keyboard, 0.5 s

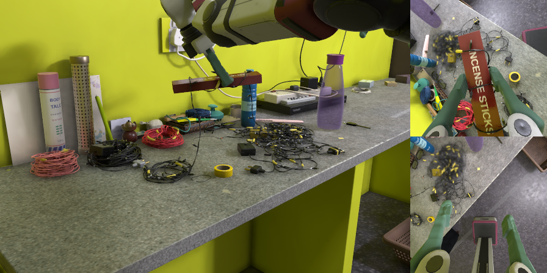R 450 43 1000, -11 97 22, 93 18 -33, 100. L 46 138 982, 53 83 16, 16 9 -98, 43. Camera 355, 0 29 96, 100 0 0

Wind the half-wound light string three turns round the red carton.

L> x8
